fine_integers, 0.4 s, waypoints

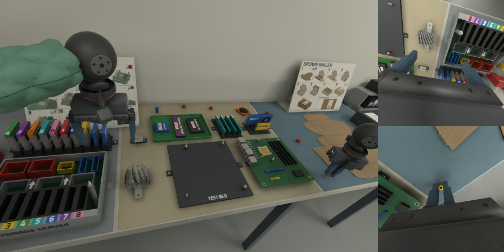R 492 -507 833, -1 0 -100, -50 -86 0, 12. L 583 323 1025, -1 -1 -100, 0 100 -1, 110. Base. Camera 208 247 1380, 72 -27 -64, -23 -96 14
49244,-50702,83283,-30307,8169,101,1236,58306,32307,102503,31,-31365,85,11000,0,0,0

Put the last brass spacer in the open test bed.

49291,-42677,87964,-30319,8174,96,986,58270,32355,102505,31,-31377,88,11000,2,1,4
